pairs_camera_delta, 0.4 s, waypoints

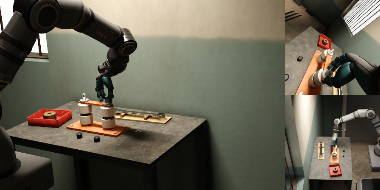R -113 11 1438, 7 96 28, -59 -19 79, 26, tips 13 20 104, 20 59 105, 6 59 105. Base. Camera 1319, -6 -96 -28

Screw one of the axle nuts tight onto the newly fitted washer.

position x=+0 y=+2 z=-1 rotation rx=-4.2 ry=-55.3 rz=-16.4 grip=+1 thumb thumb_x=+0 thumb_y=+0 thumb_z=+0 index index_x=+0 index_y=+0 index_z=+0 middle middle_x=+0 middle_y=+0 middle_z=+0 | base forward=+0 left=+0 turn_left=+0.0
